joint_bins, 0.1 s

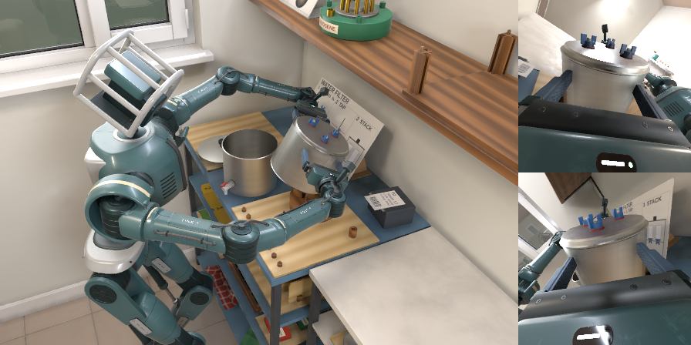R joints 87 15 -93 58 3 53 -72, 566 105 274, -11 99 0, 91 9 -41, 110. L joints 103 56 -124 59 19 86 -80, 545 298 273, 9 -100 -2, -90 -9 42, 110. Torso joints 382. Base. Camera 447 -1115 1108, -5 81 -59, 100 6 0

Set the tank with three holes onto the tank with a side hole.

131 129 124 131 134 126 148 252 129 131 130 131 125 127 152 255 129 128 128 128
